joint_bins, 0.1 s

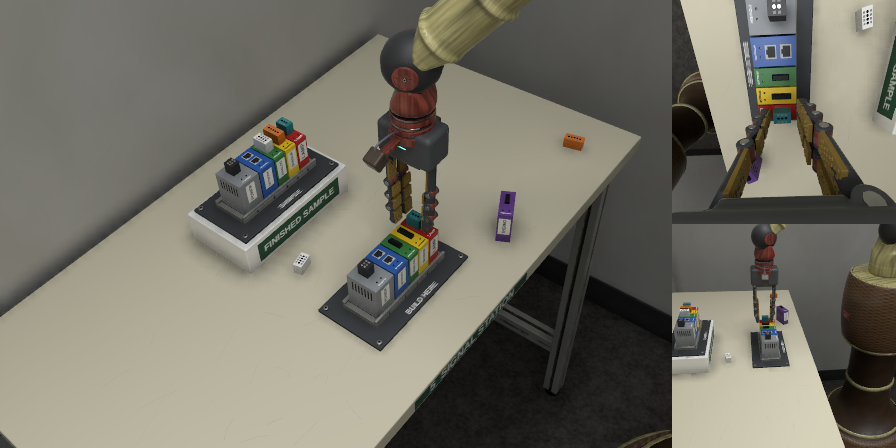R joints -14 24 28 85 0 42 114, 626 143 985, 0 0 -100, 98 -17 0, 37. Torso joints 305. Camera 245 895 1842, 40 -57 -72, -86 -50 -8

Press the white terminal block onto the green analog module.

128 128 128 128 128 128 128 72 128
